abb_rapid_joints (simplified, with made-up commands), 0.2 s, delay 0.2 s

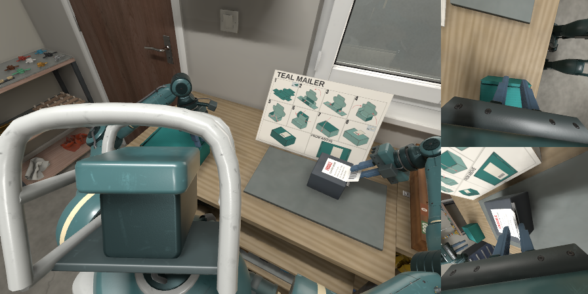R joints 83 43 -65 54 112 -92 19, 591 -273 112, 5 64 -77, -7 -77 -64, 19. L joints 80 51 -55 100 99 -108 -41, 450 230 145, -2 -26 -97, -100 3 1, 25. Torso joints 257. Base. Camera -54 -144 701, 63 37 -69, 49 -87 -2
T_ROB_R: MoveAbsJ [82.7,43.2,-64.9,54.4,112.2,-92.3,18.7], v10, fine, tool0;
T_ROB_R: g_MoveTo 19.0;
T_ROB_L: MoveAbsJ [79.6,51.2,-54.5,100.0,99.5,-107.6,-41.1], v10, fine, tool0;
T_ROB_L: g_MoveTo 25.4;
Set_torso [257.4];
Set_base [0.0,0.0,0.0];

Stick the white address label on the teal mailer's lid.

T_ROB_R: MoveAbsJ [82.6,43.3,-64.8,54.4,112.2,-92.2,18.6], v10, fine, tool0;
T_ROB_R: g_MoveTo 0.3;
